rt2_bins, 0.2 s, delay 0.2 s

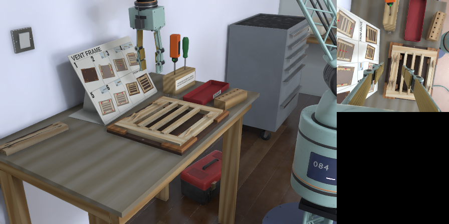R 306 -706 208, -7 0 -100, 0 100 0, 70. Camera 1458 133 627, -77 -50 -40, -54 84 -1

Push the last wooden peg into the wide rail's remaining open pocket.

1 128 128 128 128 128 128 154
